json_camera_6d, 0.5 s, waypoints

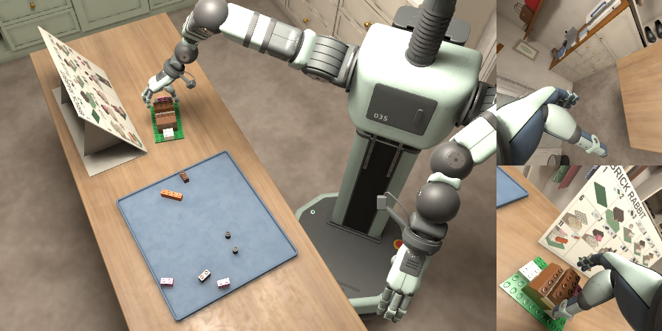R -274 -203 1579, 0 59 81, -98 17 -13, 77, tips 13 -6 104, 20 84 105, 6 83 105, -9 35 50. L 265 231 927, 0 57 82, 41 -75 52, 81, tips 13 10 103, 18 -89 104, 3 -89 105, -11 -90 102. Base. Camera 1280, 0 -58 -82
{"right": {"position": [-0.274, -0.203, 1.579], "rotation": [0.213, 0.789, -0.577, -0.977, 0.171, -0.127], "gripper": 0.077, "thumb": [0.013, -0.006, 0.104], "index": [0.020, 0.084, 0.105], "middle": [0.006, 0.083, 0.105], "ring": [-0.009, 0.035, 0.050]}, "left": {"position": [0.265, 0.231, 0.927], "rotation": [-0.912, -0.336, 0.233, 0.409, -0.747, 0.524], "gripper": 0.081, "thumb": [0.013, 0.010, 0.103], "index": [0.018, -0.089, 0.104], "middle": [0.003, -0.089, 0.105], "ring": [-0.011, -0.090, 0.102]}, "base": [0.000, 0.000, 0.000]}

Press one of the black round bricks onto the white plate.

{"right": {"position": [-0.275, -0.211, 1.568], "rotation": [0.214, 0.789, -0.576, -0.977, 0.172, -0.128], "gripper": 0.076, "thumb": [0.012, -0.006, 0.104], "index": [0.020, 0.084, 0.105], "middle": [0.006, 0.084, 0.105], "ring": [-0.009, 0.034, 0.055]}, "left": {"position": [0.265, 0.231, 0.927], "rotation": [-0.912, -0.337, 0.233, 0.409, -0.747, 0.524], "gripper": 0.081, "thumb": [0.013, 0.010, 0.103], "index": [0.018, -0.089, 0.104], "middle": [0.003, -0.089, 0.105], "ring": [-0.011, -0.090, 0.102]}, "base": [0.000, 0.000, -0.001]}
